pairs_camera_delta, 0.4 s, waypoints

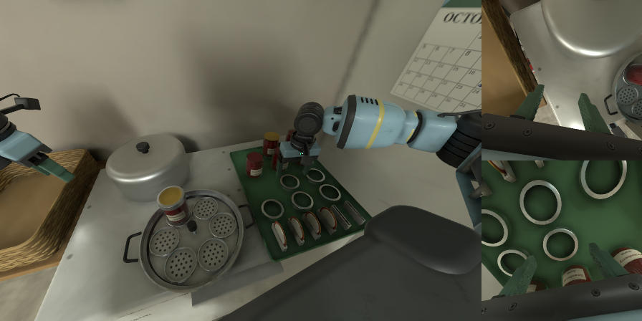R 180 41 585, -1 73 68, -99 7 -9, 88. L -439 30 397, 4 61 79, 95 22 -22, 58. Base. Camera 495, 0 -74 -68

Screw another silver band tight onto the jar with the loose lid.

R: position x=+3 y=+35 z=+35 rotation rx=-0.3 ry=+0.2 rz=-0.2 | L: position x=+0 y=+0 z=+0 | base forward=+0 left=+0 turn_left=+0.0
